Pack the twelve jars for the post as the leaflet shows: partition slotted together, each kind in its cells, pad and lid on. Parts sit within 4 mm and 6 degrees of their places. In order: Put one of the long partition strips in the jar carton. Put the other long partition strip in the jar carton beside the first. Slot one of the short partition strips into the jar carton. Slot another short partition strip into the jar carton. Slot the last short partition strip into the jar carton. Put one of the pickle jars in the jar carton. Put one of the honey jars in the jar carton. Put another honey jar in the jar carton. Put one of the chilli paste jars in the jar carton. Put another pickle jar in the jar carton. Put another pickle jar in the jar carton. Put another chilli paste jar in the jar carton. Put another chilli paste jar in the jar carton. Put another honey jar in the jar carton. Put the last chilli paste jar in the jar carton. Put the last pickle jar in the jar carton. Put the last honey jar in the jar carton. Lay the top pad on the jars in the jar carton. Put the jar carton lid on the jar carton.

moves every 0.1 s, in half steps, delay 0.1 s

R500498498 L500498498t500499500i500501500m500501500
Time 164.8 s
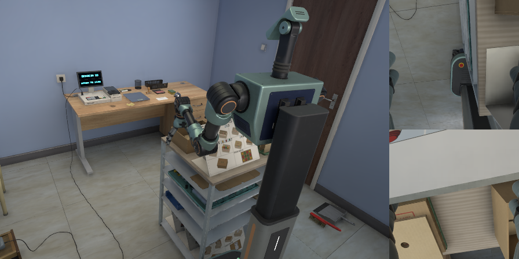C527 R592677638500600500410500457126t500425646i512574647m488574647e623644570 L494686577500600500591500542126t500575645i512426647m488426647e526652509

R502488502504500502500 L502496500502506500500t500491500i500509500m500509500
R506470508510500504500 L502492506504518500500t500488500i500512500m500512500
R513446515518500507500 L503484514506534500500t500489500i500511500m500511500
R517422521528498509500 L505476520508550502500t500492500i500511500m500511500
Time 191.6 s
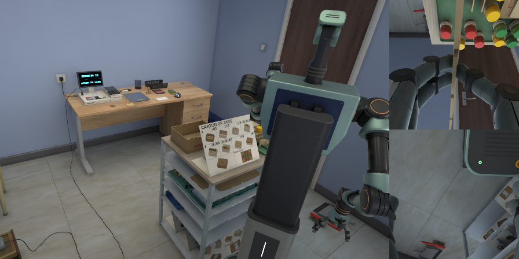C527 R687739467499600501406499535126t500425646i512574647m488574647e664634406 L652627641542584533444496582000t500508644i512494646m488493646e601630568

B492503489
B487505482
L494494492502500500500 B482507475
B476510467
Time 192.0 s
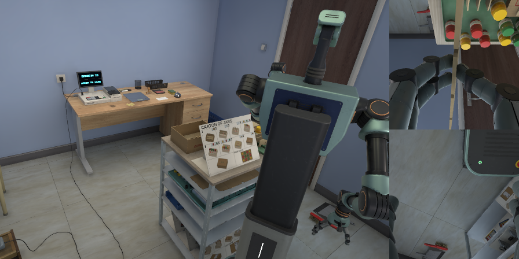C527 R683739460499600500408499539126t500425646i512574647m488574647e656634400 L656627635544584531448496585000t500508644i512494646m488493646e602631565

B470512459
B466514453
B462516448
B459518442
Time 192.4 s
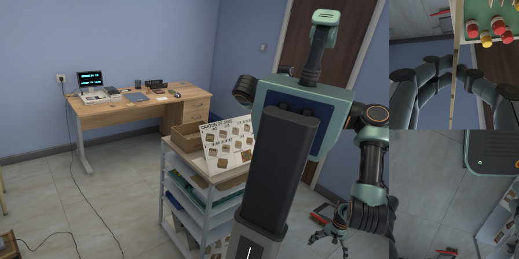C527 R668739440499600501414499552126t500425646i512574647m488574647e633634384 L666626617548584525460495592000t500508644i512494646m488493646e603631555

B455519436
B452521433
B449523428
B446525423
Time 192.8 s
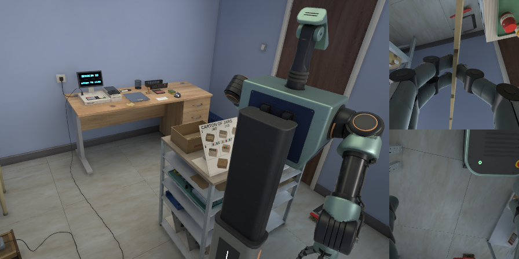C527 R642739415499600501427499568126t500425646i512574647m488574647e597634368 L677627589551584515480495598000t500508644i512494646m488493646e602630541

B445525421
B442526418
B441527417
B442526418
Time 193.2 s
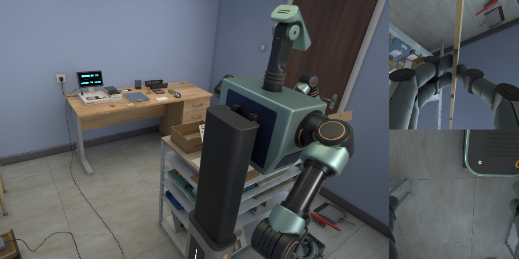C527 R605739393500600501446499584126t500425646i512574647m488574647e550634359 L681626553554584502504495600000t500508644i512494646m488493646e597630526

B441527416
B443526418
B442527417
B445525423
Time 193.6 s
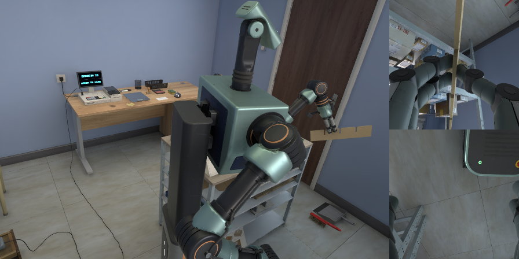C527 R563739381500600501468499595126t500425646i512574647m488574647e501634361 L676626516552584488529495596000t500508644i512494646m488493646e588630511

B446524424
B449523428
B452522431
B454520435
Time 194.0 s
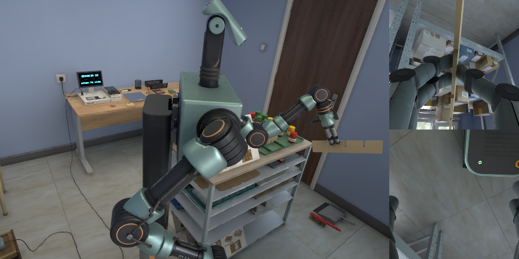C527 R524739379500600501490499600126t500425646i512574647m488574647e459634374 L664626486549584477550495587000t500508644i512494646m488493646e577630500

B458518441
B462516447
B467514454
B471511460
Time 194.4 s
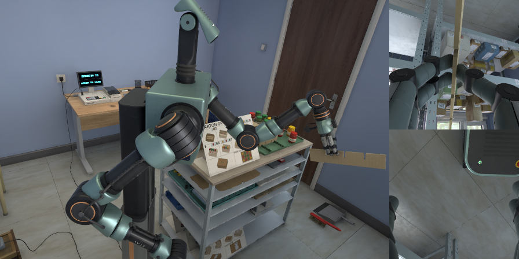C527 R495739384501600501507499600126t500425646i512574647m488574647e430634389 L651626467544584469563495577000t500508644i512494646m488493646e568630494

B476510465
B482507474
B487505481
B492503489
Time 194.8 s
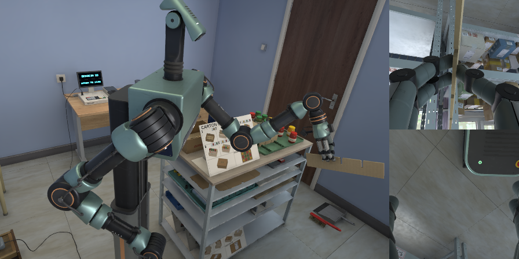C527 R481739388501600501515499599126t500425646i512574647m488574647e417634398 L644626457541584465570495572000t500508644i512494646m488493646e563630491

B496502496
B496503499
B491506499
B485511498
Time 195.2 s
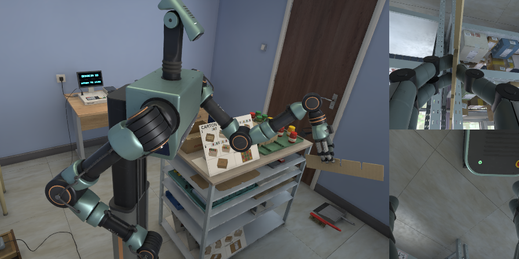C527 R479739389500600501516499599126t500425646i512574647m488574647e414634401 L643627456541585465570495571000t500508644i512494646m488493646e561630493

B478516497
B472521496
B467524496
B462528495
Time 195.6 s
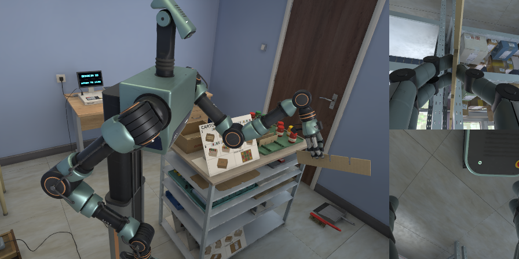C527 R468739401500600501517499598126t500425646i512574647m488574647e404634413 L632626466540584465571495570000t500508644i512494646m488493646e552631503

B459531494
B455535493
B451537493
B448538493
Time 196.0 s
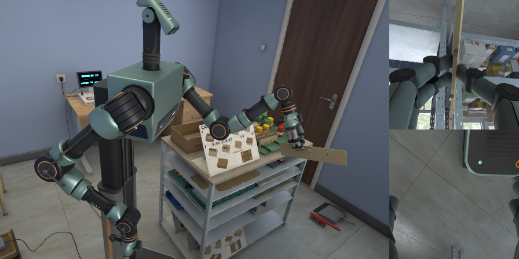C527 R452739420500600501519499598126t500425646i512574647m488574647e388634433 L618627482540584464572495569000t500508644i512494646m488493646e538630521

B446540492
B445542492
B442544491
B444542492
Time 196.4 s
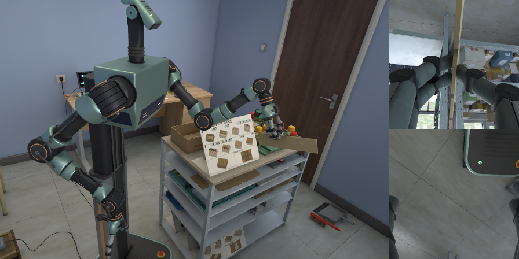C527 R431739444500600501522499598126t500425646i512574647m488574647e368634459 L599626502539584463574495567000t500508644i512494646m488493646e520630543

B445541492
B445542492
B446540492
B449538493
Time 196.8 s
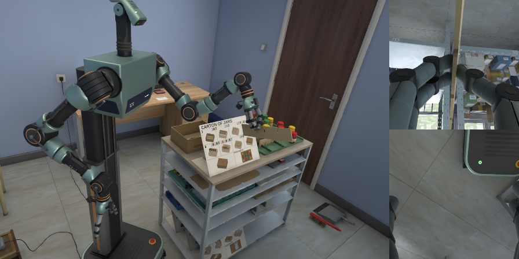C527 R412739469500600501524499597126t500425646i512574647m488574647e349634485 L581626523538584462576495565000t500508644i512494646m488493646e504630565

B452536493
B456533493
B461529494
B466526495
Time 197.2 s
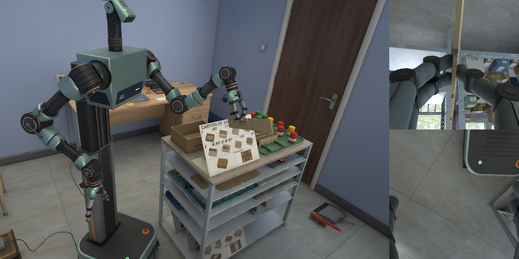C527 R397739490501600501526499597126t500425646i512574647m488574647e334634507 L566626541537584461577495564000t500508644i512494646m488493646e490630584

B471521496
B476518497
B482513498
B488509498
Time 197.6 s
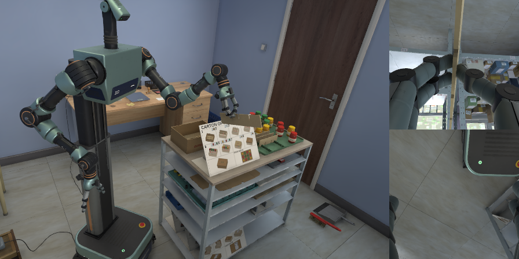C527 R389739501501600501527499596126t500425646i512574647m488574647e326634519 L559626550537584460578495563000t500508644i512494646m488493646e483630594

B494504499
B497502498
B495503493
B490506485
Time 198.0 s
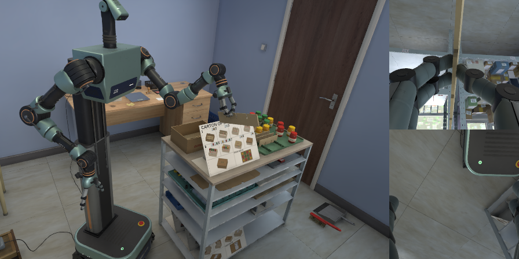C527 R387739503500600501528499596126t500425646i512574647m488574647e324634522 L558627550536584460578496562000t500508644i512494646m488493646e481630595

B485509477
B480512470
B475515464
Li500522488m500518491 B471517458
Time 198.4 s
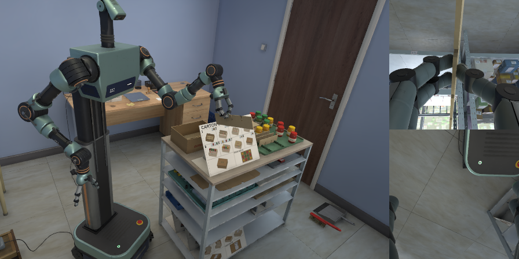C527 R374739511500600501536499593126t500425646i512574647m488574647e313634536 L548626543533584457584495555000t500508644i512494646m488493646e476631595

B468520451
B464523444
B461525440
B457527434
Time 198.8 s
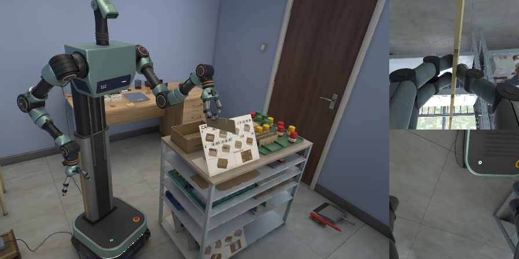C527 R353739529501600501551499586126t500425646i512574647m488574647e297634564 L530627532525584453591495540000t500508644i512494646m488493646e468630595

B454529430
B453531428
B451532425
B448534419
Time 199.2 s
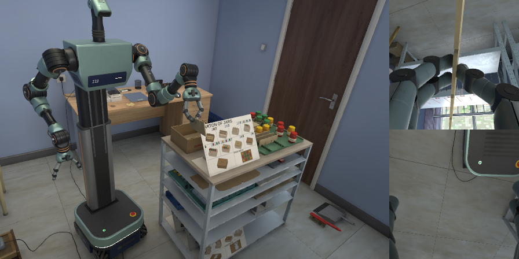C527 R329739559501600501569499572126t500425646i512574647m488574647e283634605 L502626522514584448598495519000t500508644i512494646m488493646e456630598

B448534419
B446537416
B446536418
B446536416
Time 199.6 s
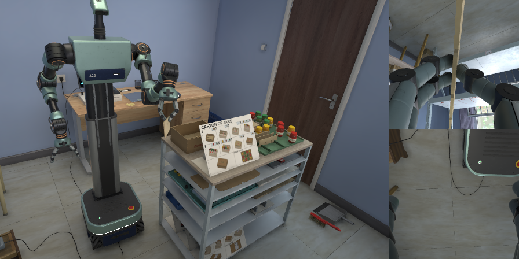C527 R312739599501600500585499553126t500425646i512574647m488574647e278634655 L470626519501584446600495494000t500508644i512494646m488493646e444630604

B448534419
B447535418
B449533422
B450533423
